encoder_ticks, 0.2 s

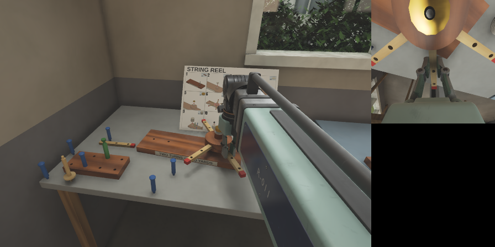R joints 82 89 42 43 0 -90 -15, 129 -538 75, 0 0 -100, -92 -40 0, 15. Torso joints 558. Base. Camera 192 23 494, 13 -86 -49, -99 -15 0
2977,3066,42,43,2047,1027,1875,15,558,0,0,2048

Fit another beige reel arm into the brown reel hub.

2974,3066,45,46,2047,1028,1882,8,558,0,0,2048
